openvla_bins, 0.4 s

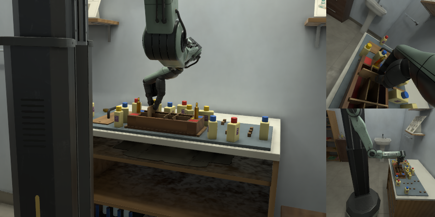R -40 -13 1255, -9 97 24, -84 -21 50, 0, tips 19 44 149, 23 60 150, 8 54 76, -14 51 67. Base. Camera 327, 3 -98 -19

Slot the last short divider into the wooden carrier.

128 139 131 128 128 128 0 128 128 128 128 128 128 128 128 128 128 128 128 128 128 128
